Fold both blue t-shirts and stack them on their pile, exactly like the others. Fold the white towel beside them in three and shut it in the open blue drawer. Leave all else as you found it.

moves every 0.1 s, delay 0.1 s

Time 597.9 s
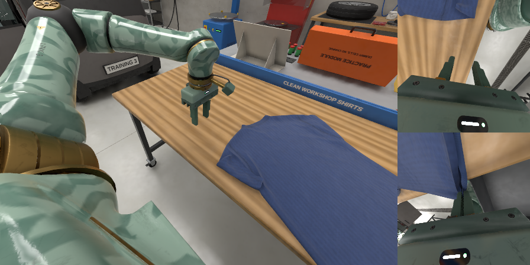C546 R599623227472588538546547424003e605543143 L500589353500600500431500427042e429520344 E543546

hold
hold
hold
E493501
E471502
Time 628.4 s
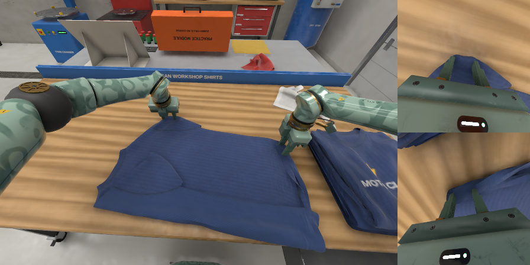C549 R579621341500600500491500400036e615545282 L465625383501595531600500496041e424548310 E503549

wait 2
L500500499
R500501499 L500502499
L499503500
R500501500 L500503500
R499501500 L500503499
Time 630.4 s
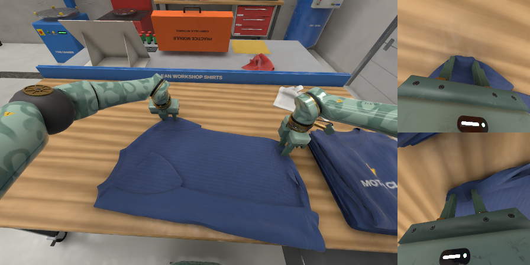C549 R579623341500600500491500400035e615546283 L465627383502595531600499496041e425549310 E503549

R500501500
R500501500
R500501500
R500501500
hold
hold
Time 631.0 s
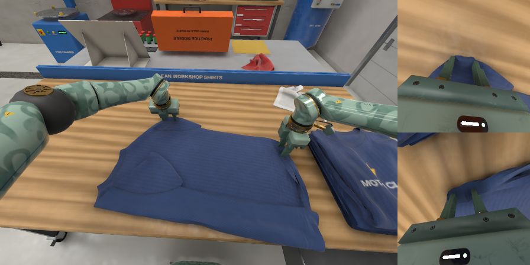C549 R579624341500600500491500400035e615547283 L465627383502595531600499496041e425550310 E503549

R500501500
hold
R500502500
hold
hold
R500502500
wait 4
R500502500500500500494 L500503500500500500493
hold
hold
hold
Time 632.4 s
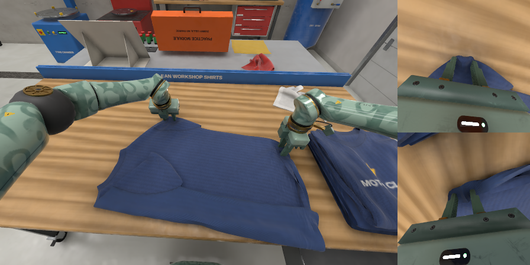C549 R579624341500600500490500400029e615547283 L466627383503595531600499496034e425550310 E503549

R500502499499500500495 L499503499500500501494
R500503499
hold
R500502499
R500502499500500500494 L499504500499500501493
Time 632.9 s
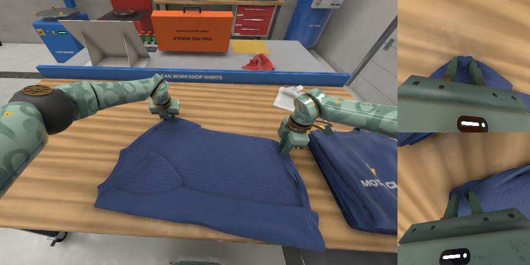C549 R579624341500600500490500400025e614547283 L466627383502595531600499496029e425550310 E503549

hold
L498503500
hold
R500502499499500500495 L498503500500500501494
hold
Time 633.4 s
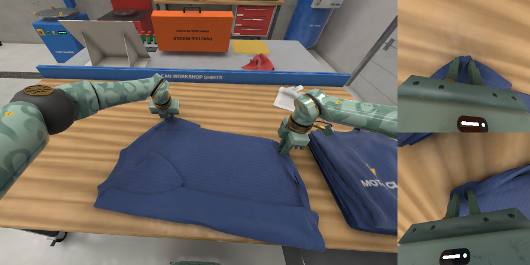C549 R579624341500600500490500400015e615547283 L466627383502595531600499496017e425550310 E503549

hold
R500503499
R500503499500500500495 L498504500500500501494
R500502499
L499503500
hold
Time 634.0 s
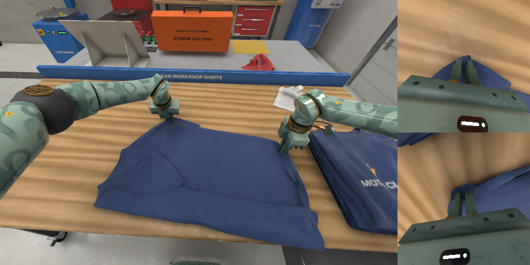C549 R579624341500600500490500400010e615547283 L466627383502595531600499495011e425550310 E503549

R500503500499500500497 L499503500500500500496
hold
R500502499500500500503
L499504500
R500502500500500500495
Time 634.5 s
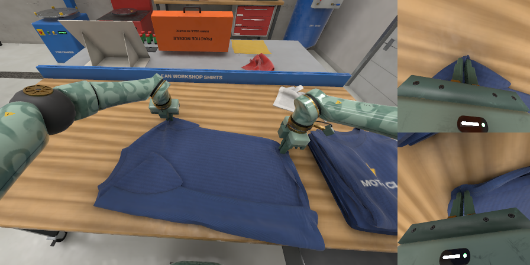C549 R579624341500600500490500400005e615547283 L466627383502595531600499495006e425550310 E503549

hold
L499503500
R500503499
hold
hold
R500502500 L499504500
hold
hold
L499503500
R500503500
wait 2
R500502499 L499504500
hold
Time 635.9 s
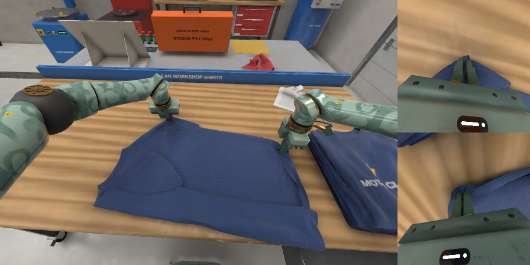C549 R579624341500600500490500400002e615547283 L466627383502595531600499495006e425550310 E503549

hold
L499503500
R500503500
hold
hold
R500502500 L499504500
hold
hold
hold
L499503500
R500503500
hold
hold
R500502500 L499504500
hold
hold
hold
L499503500
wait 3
L499504500
hold
hold
R499503500 L499503500
hold
L499504500
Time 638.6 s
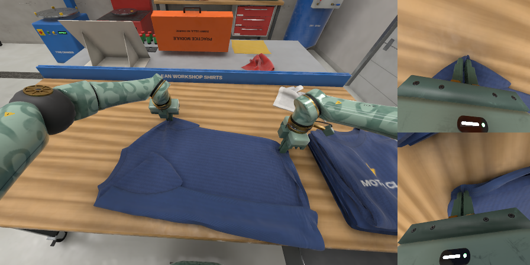C549 R579624341500600500490500400002e615547283 L466627383502595531600499495006e425550310 E503549

R500502499
hold
R500502500499500500500
L499503500
R500503500
hold
hold
R500502500 L499504500
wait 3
L499503500
hold
hold
R502497501500495500500 L499500500
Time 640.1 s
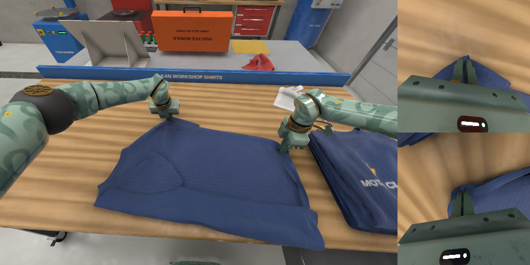C549 R579624341500600500490500400002e615547283 L466627383502595531600499495006e425550310 E503549

R505492502500489500500 L499497500499500501500
R506488502500487500500 L499495500
R507487502500487500500 L499493499500500501500
R507491504500485501500 L499494499
R508497505500484501500 L499497501
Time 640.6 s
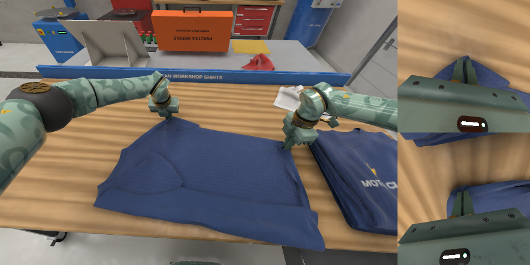C549 R582619342500600500511500401002e616544282 L465624383501595530600500495006e425548310 E503549

R509500506500483500500 L500498502
R509500507500483500500 L500498501
R508499507500483500500
R508500506501483500500 L499498501
R506500509501485500500
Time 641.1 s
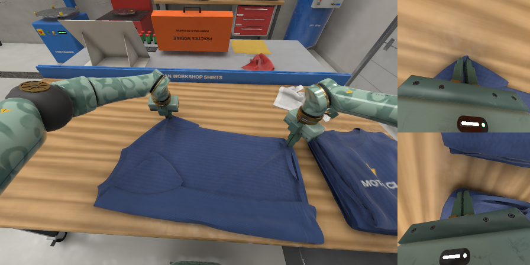C549 R587619346500600500541499409002e615543283 L465624383501595530600500495006e425548310 E503549

R503501511500488500500 L500499502
R500501512500489500500 L499500502
R500501513501488500500 L499500502
R500501513501488500500 L499500502
R501501512500490500500
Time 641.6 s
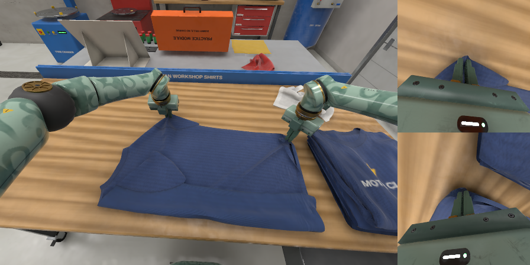C549 R588620352500600500562500421002e611544286 L465623384501595530600500495006e426548310 E503549

R500501507500494500500 L499500501
R500500502
L500499499
hold
hold
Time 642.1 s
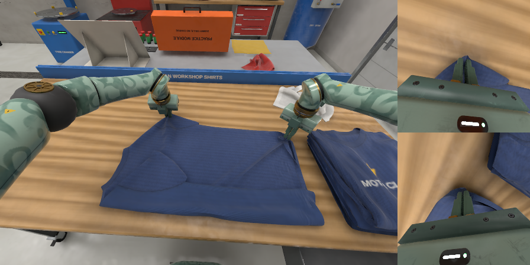C549 R588620355500600500567500426002e608544289 L465623385501595530600500495006e426548311 E503549

hold
R500499499500499500500
hold
R500499499500497500500 L500496498
R501497498500491500500 L500490493499500500500
R501494497500486500500 L499484490
R500493496500484501500 L499482489499500500500
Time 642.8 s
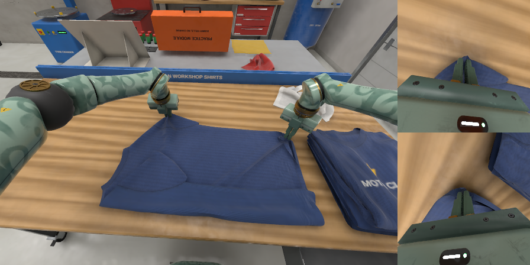C549 R588619354500600500572500431002e609544288 L465622384501595530600500495006e425546310 E503549

R500494496500484501500 L500483488498500500500
R501495497500485500500 L500483488
R501494497500485500500 L499482489498500500500
R500493497500484501500 L499483489498500500500
R500494496500484501500 L500485487498500500500
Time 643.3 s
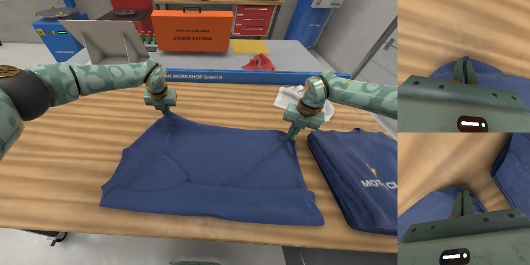C549 R588616353500600500589500454002e610541287 L464612378501596527600500496006e418539309 E503549

R500497494501483500500 L499489483498500501500
R501498494502482499500 L498492481497500501500
R501498493502483499500 L498494480497500500500
R500498493501483500500 L499494480
R500498494501482500500 L498494480498500500500
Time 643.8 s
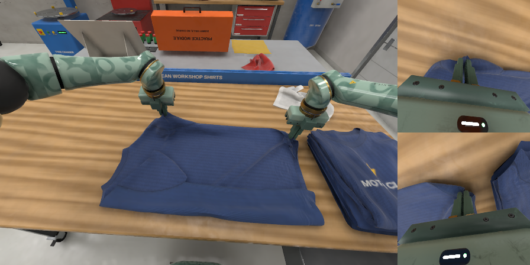C549 R589615350501600502599500485002e613540284 L464607369500597524600501496006e413534308 E503549

R500498494502482500500 L498494480497500500500
R500498493502483500500 L499494480497500500500
R501498493502483500500 L499494480497500500500
R500498494502482500500 L498493479497500500500
R500499494502483499500 L498495481
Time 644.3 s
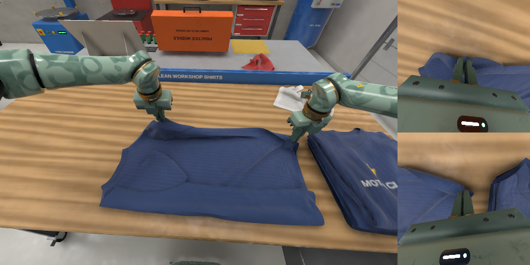C549 R589614347500600506598499518002e617538281 L463604359501598520600500496006e407531305 E503549

R500500494502484499500 L499500483498500500500
R501500495502485499500 L499503485
R501501495502486498500 L499504486
R500501495503486498500 L499504486499500501500
R500501495503485498500e504496495 L498504486498500501500
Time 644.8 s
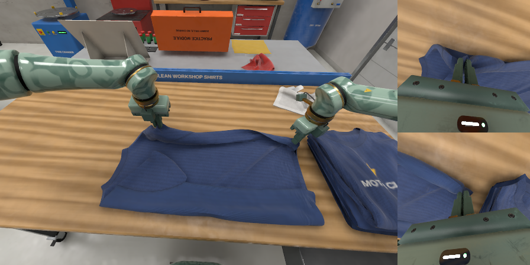C549 R589614344501600510589495546002e620538277 L462604350501599517600500496006e402530303 E503549

R500501495502485499500 L499503486
R500500495502485499500 L499504486499500500500
R500501495503486498500 L499504486
R500501495503486498500 L499504486499500500500
R500501495503485498500 L498506486
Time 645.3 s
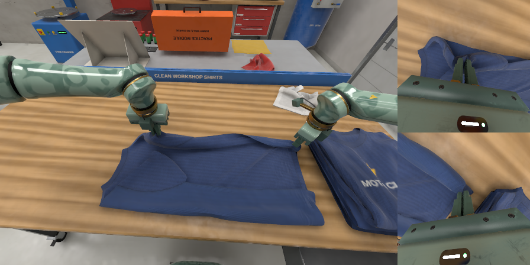C549 R589615342501599515573489568002e622537274 L462606342500599515600501496006e400531302 E503549

R500502496503484498500 L499509486499500500500
R500503495504484497500 L499511486
R501504495505483496500 L499512487499500500500
R500503495504483496500 L499513487
R500503495504484497500 L499513486499500500500
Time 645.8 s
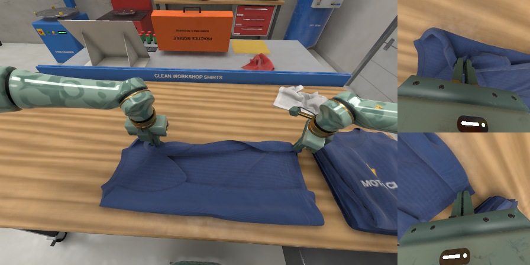C549 R589617339502597523548479585002e625537271 L461611335500599514600501496006e398533301 E503549

R500504496504484497500 L499513488499500500500
R501505495504484496500 L499514490
R501505495505484495500 L499514492
R500505496505485495500 L499514493
R500504497503488496500 L499512494
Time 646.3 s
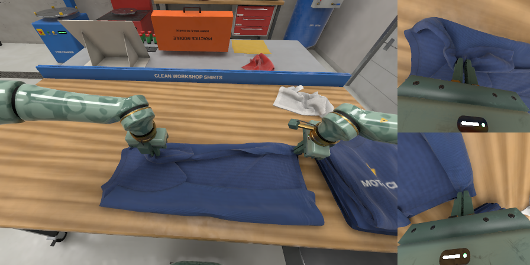C549 R589619337501595531519470593002e627538267 L461619329500599512600501496006e397538300 E503549

R500502498502493498500
L500501499
R500500499500500500500
hold
R500499500
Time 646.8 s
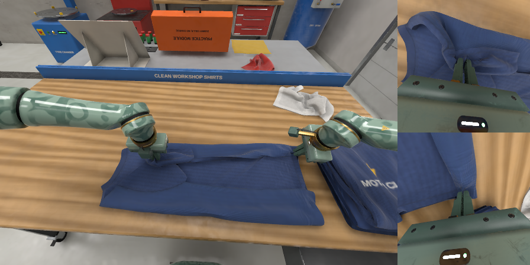C549 R589620336501594534507466594002e628538265 L460622328500599512600501496006e397540300 E503549

hold
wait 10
R499499501 L500488508e501490501
R499498502 L501477517501501499500e502484501
R499497503 L501472521
R499498502500501500500 L501473521501500500500
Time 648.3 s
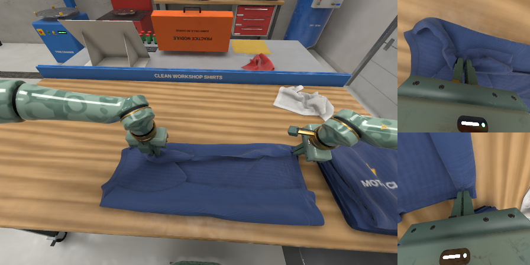C549 R589620337501594534507466594002e628538266 L461617332500599513600500496006e397536300 E503549

R499498502 L501477522501500500500
R499497502 L502481523502500500500
R498497502 L502483524
R498497502 L502484524502500500500
R499497502 L501485525502500500500
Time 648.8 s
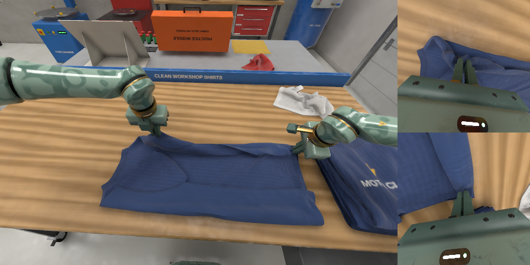C549 R588619338502594534508466594002e627538267 L462606344501599515600500495006e400531302 E503549

R499497502 L502486525502500500500
R499498502 L502493527503500500500
R499498503 L502502529505500500500
R498498503 L502507531505500500500
R498498503 L503509531505500500500
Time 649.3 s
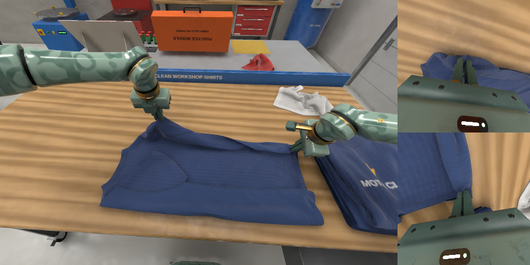C549 R588618340502594534508466594002e626537268 L463602359501598520600500495006e406530305 E503549

R499499503 L502515528505500500500
R499500502 L501521525504500499500
R499500502 L501524524504500499500
R499499502 L501521520504500500500
R499499500 L499506503
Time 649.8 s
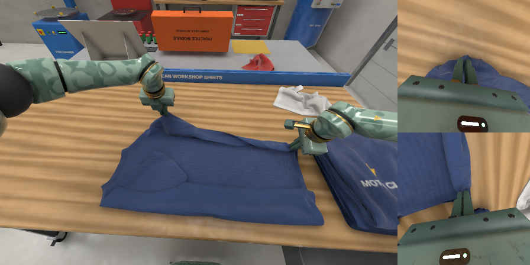C549 R587618341502594534508466594002e625537270 L464611374502596527600500495006e415538309 E503549

R499498498 L497491485
R499497496 L496483476500500500500
R500498496 L496483474499500500500
R500499497501499500500 L495487472
R500499496502499500500 L494492470498500500500
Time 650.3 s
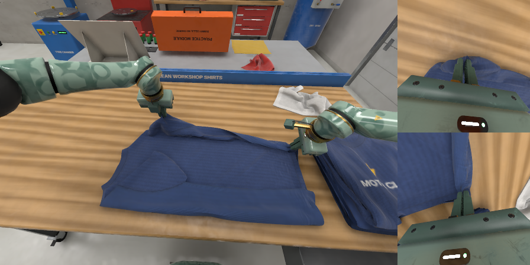C549 R587617341502594534508466594002e626537269 L463607368501596528600500495006e409535307 E503549

R499499495502500500500 L494495468
R499500495502500500500 L495496468498500500500
R499501495503500499500 L495502472
R499502494 L496509476498500500500
R499502494502500500500 L496512478e493501496
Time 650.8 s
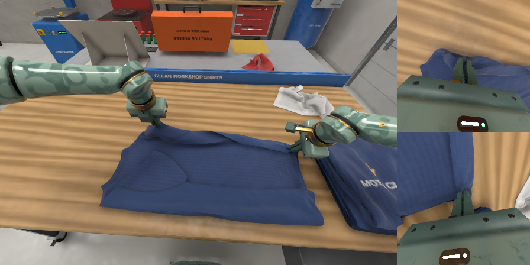C549 R587617339502593538508462592002e627538267 L460605352502596526600500495006e399532301 E503549

R499502495502500500500e502498497 L496513479498500500500
R499502495503500500500 L497513483
R499502496 L497515487
R500503496502500500500 L497516489
R499503496503500500500 L498517490
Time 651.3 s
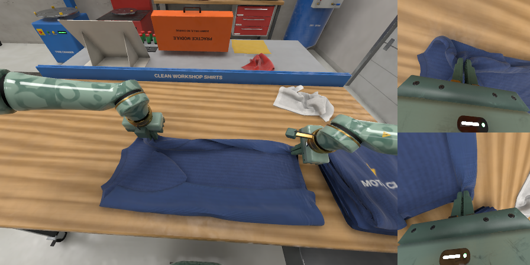C549 R586618336502591541508459591002e628538265 L458612343502597524600499495006e396534299 E503549

R499504495504500500500 L499520491
R500505494504500500500 L499523492
R500504496 L499516495
hold
hold
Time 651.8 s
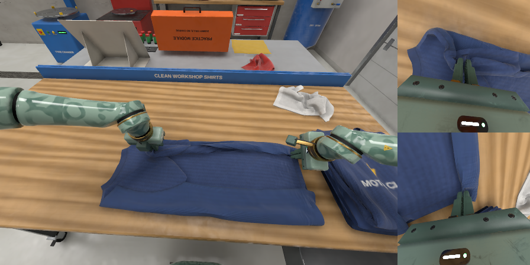C549 R586621334502589546508454588002e630540262 L457622338502597524600500495006e395540299 E503549

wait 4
R501500499 L500501499
R503501498501499499500 L500503499500499501500
R504502497 L500504499
R504502497501500500510 L500503498500500500509
R503501498500500500507 L499502498500500500500
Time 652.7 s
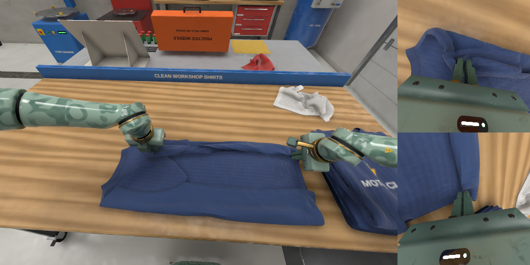C549 R587621333502588547507453588002e630540261 L457624338501597524600500496006e395540299 E503549

R501499498500500500510 L499501497500500500522
R501499498 L500500497
R502499495500500500509 L500499495
R503499485498500500500 L500499485498500500500
R504497477496500500503 L499497476496501501500
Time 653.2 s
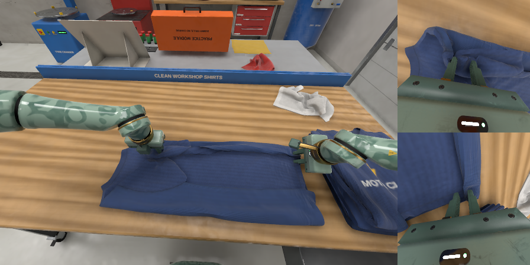C549 R588622332502588547507453588020e631540259 L457624336501597524600500496030e395541299 E503549

R502489482493500500500 L500489481496507502500
R499480493490500501503 L501482492496514503503
R497476499488500501500 L502479499495517503500
R496477500488500500500 L502479501495517503500
R493483502491499500500 L503484502496517503500
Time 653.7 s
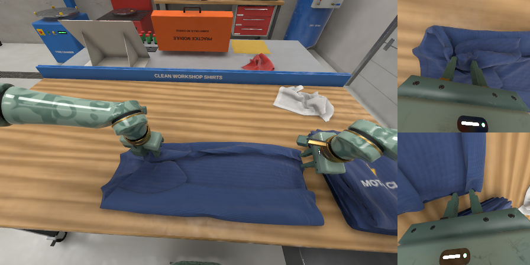C549 R589615325502594534508466594026e632537256 L457617330501599517598503479033e394535298 E503549

R490490505494499500500 L504491504497517502500
R488494507496500500500 L504494506498516502500e505491503
R487494507496500500503 L503494506499516501500e506492503
R487493506496500500500e490491517 L503494506499516501500e504493502
R488493506496499500500 L504494506498517501500e506494503
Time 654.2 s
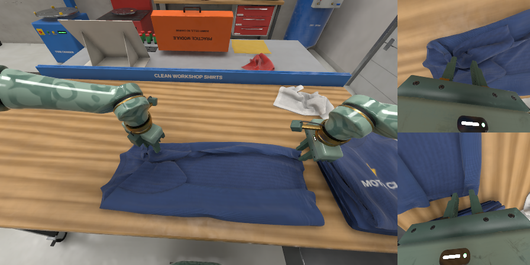C549 R583609327501597522507478597028e628533264 L459612332501599511586505450033e396530299 E503549

R488494506496499500500 L504493506498517502500
R488495506496500500500 L503494505498516502500
R488493506496500500500 L503494505498516501500
R487493506496499500503 L503494506499517501500
R488494506496499500500 L503494506499517501500
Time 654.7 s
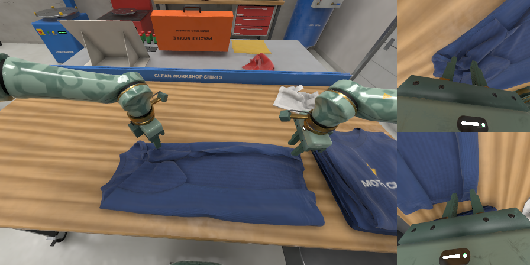C549 R577606331501599514506486599029e623529273 L461609335502600507566504425033e400527301 E503549

R488494506496500501500 L504494506498516501500
R488494506496500501500 L504494506498516501500
R488494507496499500500 L503493506499517502500
R488494506496499500500 L503494505499517502500
R487493506497500500503 L503494505498516501500
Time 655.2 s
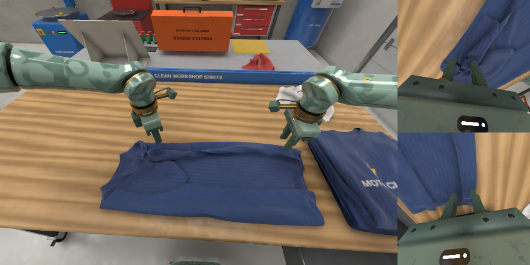C549 R570602334501600506505493600032e617527280 L463606339501600504539503408033e403524303 E503549

R488494506496500500500 L503494506498516501500
R488494506496499500500 L503494505499516501500
R493496503 L502496503499510501500
hold
hold
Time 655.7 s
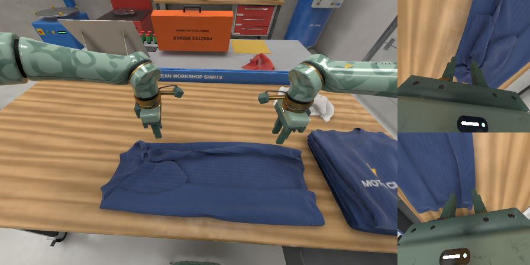C549 R564600337501600500504500600035e611526286 L464603342500600500513500401033e407522304 E503549

hold
R498501500 L500501499500496500500
R496502500 L500502499500493500500
R495502500 L501503499500491500500
R494503500 L501503499501490500500
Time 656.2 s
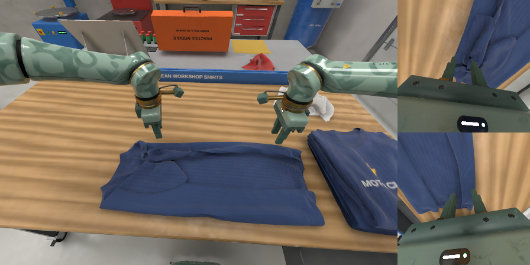C549 R564600338500600500504500600035e610526286 L464603342500600500518500402033e408523304 E503549

R493504500 L501503499501488500500
R493504500500500500503 L501503499500487500503
R493504501 L501504499500486500500
R492504501 L502505499500486500500
R491504500 L502505499500485499500
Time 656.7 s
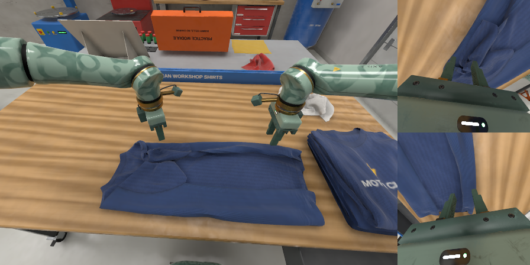C549 R560602338500600500504500600038e608527288 L465605342499600501540501408036e408524305 E503549

R491504500 L501505499500484499500
R491505500 L501505499500483500500
R491505501 L502505499500483500500
R490505501 L502505498500483500500
R490505500500500501503 L501505498500483500500
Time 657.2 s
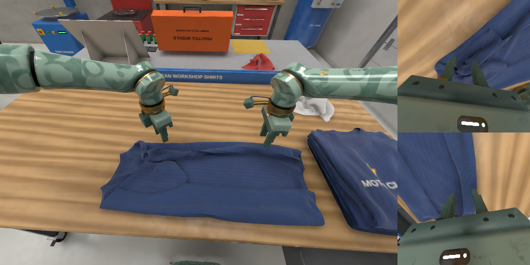C549 R555605339501600500504500600038e605529291 L466609341500600500566500425036e408527305 E503549

R490505500 L501506499500482500500
R490505501 L502506499500482500500
R490505501 L502505499500482500500
R490505500 L502505499500483500503
R491505500 L502505498501484500500
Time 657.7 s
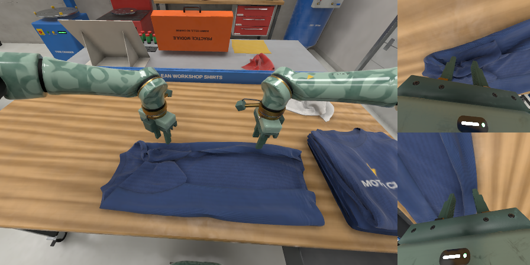C549 R550608339500600500504500600041e601531294 L467612341499600500587501451036e409530306 E503549

R491505500500500500503 L501505498501484499500
R491504501 L501505499500484499500e500503500
R491504501 L501505499500485500500e503501501
R493504500 L502504499500486500500
R493504500 L502504499500487500500
